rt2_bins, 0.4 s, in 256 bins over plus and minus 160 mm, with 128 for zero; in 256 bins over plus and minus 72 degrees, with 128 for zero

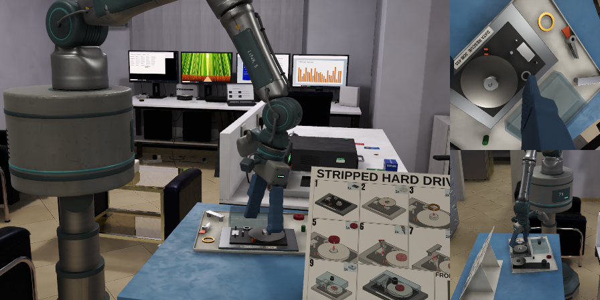R 393 -414 59, -21 14 -97, -13 98 17, 85. Base. Camera -5 -1391 450, 31 92 -22, 95 -32 1

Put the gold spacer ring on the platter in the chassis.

0 61 140 126 130 138 105 164 128 128 128
